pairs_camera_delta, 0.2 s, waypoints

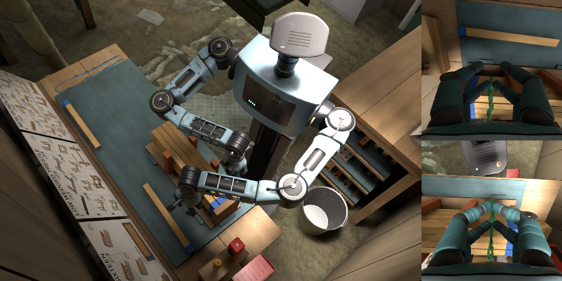R 85 115 1339, -2 47 88, 66 67 -34, 0, tips 19 -7 131, 19 8 128, -19 8 129, -19 -8 128. L -82 233 1262, -8 51 85, -68 -66 33, 26, tips 19 21 131, 19 -21 131, -19 -8 128, -19 9 128. Base. Camera 1414, 5 -49 -87

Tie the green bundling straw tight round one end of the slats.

R: position x=+4 y=-2 z=+3 rotation rx=+0.8 ry=+1.1 rz=+0.5 thumb thumb_x=+1 thumb_y=+18 thumb_z=-11 index index_x=+0 index_y=-8 index_z=-2 middle middle_x=+0 middle_y=-13 middle_z=-7 ring ring_x=+0 ring_y=+13 ring_z=-7 | L: position x=-3 y=+2 z=+0 rotation rx=-0.4 ry=-0.4 rz=+0.2 grip=-1 thumb thumb_x=+0 thumb_y=+0 thumb_z=+0 index index_x=+0 index_y=-1 index_z=-1 middle middle_x=+0 middle_y=+12 middle_z=-6 ring ring_x=+0 ring_y=-12 ring_z=-6 | base forward=+0 left=+0 turn_left=+0.0
